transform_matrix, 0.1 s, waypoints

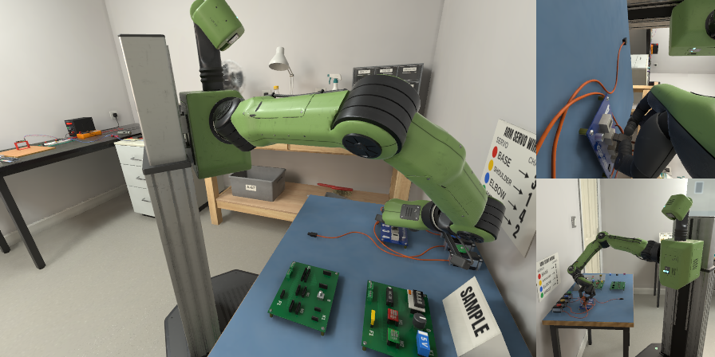R 402 -372 36, 58 55 -61, -64 76 8, 2, tips 17 34 106, 18 57 108, 7 45 62, -10 43 55. Base. Camera -115 -754 405, 36 85 -38, 91 -41 -5
matrix: -0.508 -0.640 0.577 0.402 -0.344 0.764 0.546 -0.372 -0.790 0.079 -0.608 0.036; gripper: 0.002; thumb: 0.017 0.034 0.106; index: 0.018 0.057 0.108; middle: 0.007 0.045 0.062; ring: -0.010 0.043 0.055
base: 0.000 0.000 0.000

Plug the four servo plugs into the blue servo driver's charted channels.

matrix: -0.511 -0.641 0.573 0.401 -0.333 0.762 0.556 -0.372 -0.793 0.094 -0.603 0.035; gripper: 0.001; thumb: 0.019 0.045 0.101; index: 0.021 0.047 0.103; middle: 0.007 0.045 0.063; ring: -0.010 0.042 0.056
